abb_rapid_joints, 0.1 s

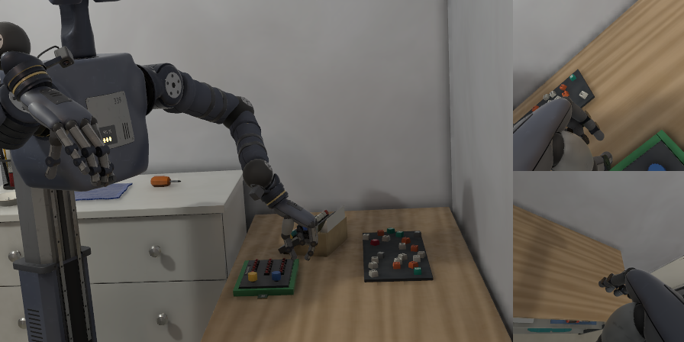R joints 37 100 -15 117 -88 72 -155, 435 -428 442, 0 0 -100, 100 0 0, 96, tips 15 -12 123, 21 106 124, 4 106 125, -13 107 122, -28 104 102. L joints 3 72 -45 127 12 -62 87, 382 326 70, -2 -5 -100, -95 -32 3, 8, tips 15 -29 124, 16 -62 125, 7 -44 73, -10 -40 65, -22 -39 59. Torso joints 793. Base. Camera 1296 -1282 675, -53 83 -21, 85 52 -7
T_ROB_R: MoveAbsJ [36.8,100.0,-14.8,116.9,-87.7,72.2,-154.7], vmax, fine, tool0;
T_ROB_R: g_MoveTo 96.0;
T_ROB_R: Set_thumb [14.9,-12.0,123.1];
T_ROB_R: Set_index [21.1,105.6,124.2];
T_ROB_R: Set_middle [3.9,106.3,125.3];
T_ROB_R: Set_ring [-12.6,106.7,121.6];
T_ROB_R: Set_little [-28.2,104.4,102.2];
T_ROB_L: MoveAbsJ [3.2,72.2,-44.9,126.8,11.7,-61.6,86.9], vmax, fine, tool0;
T_ROB_L: g_MoveTo 8.4;
T_ROB_L: Set_thumb [15.4,-29.4,123.8];
T_ROB_L: Set_index [15.8,-62.1,125.0];
T_ROB_L: Set_middle [6.6,-43.6,72.9];
T_ROB_L: Set_ring [-9.8,-40.1,65.0];
T_ROB_L: Set_little [-21.6,-38.8,58.7];
Set_torso [792.9];
Set_base [0.0,0.0,0.0];

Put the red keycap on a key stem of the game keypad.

T_ROB_R: MoveAbsJ [36.5,99.7,-14.5,116.9,-88.0,72.3,-154.6], vmax, fine, tool0;
T_ROB_L: MoveAbsJ [3.4,79.9,-44.2,120.0,17.9,-45.7,79.6], vmax, fine, tool0;
T_ROB_L: g_MoveTo 10.6;
T_ROB_L: Set_thumb [15.1,-28.8,124.2];
T_ROB_L: Set_index [15.3,-65.4,125.5];
T_ROB_L: Set_middle [6.6,-43.5,74.7];
T_ROB_L: Set_ring [-9.8,-40.1,66.7];
T_ROB_L: Set_little [-20.8,-38.6,59.2];
Set_base [-0.1,0.0,0.0];
